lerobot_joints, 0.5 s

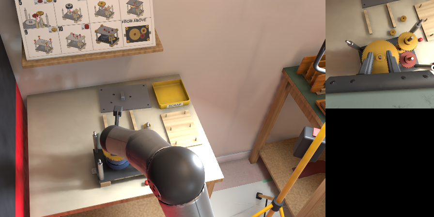R joints -19 19 -20 118 -40 18 68, 584 -47 155, 50 -29 -82, -50 -86 0, 29. Torso joints 532. Base. Camera -40 268 1100, 52 -41 -74, -56 -82 6
{"j1.pos": -19.1, "j2.pos": 19.4, "j3.pos": -19.6, "j4.pos": 117.6, "j5.pos": -40.5, "j6.pos": 17.8, "j7.pos": 68.5, "grip.pos": 27, "t1.pos": 531.6, "forward.pos": 0.0, "left.pos": 0.0, "turn_left.pos": 0.0}

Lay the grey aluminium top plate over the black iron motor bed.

{"j1.pos": -7.7, "j2.pos": 24.8, "j3.pos": -12.2, "j4.pos": 108.0, "j5.pos": -32.7, "j6.pos": 18.7, "j7.pos": 55.5, "grip.pos": 25, "t1.pos": 531.6, "forward.pos": 0.0, "left.pos": 0.0, "turn_left.pos": 0.0}
